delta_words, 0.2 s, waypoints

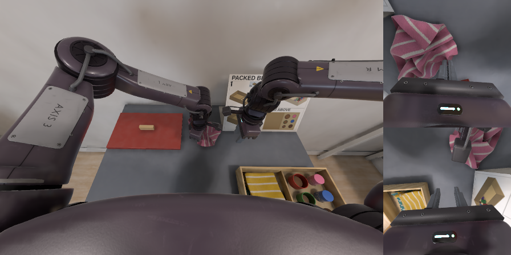R 193 462 266, -4 100 0, 1 0 100, 34. L 35 584 321, 3 100 -1, -41 0 -91, 2. Base. Head 0 56. Camera 624, 0 83 56, 100 0 0

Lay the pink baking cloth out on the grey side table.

R right 0 L left 3 up 15 near 13 ccw 3 open 1 B500500500
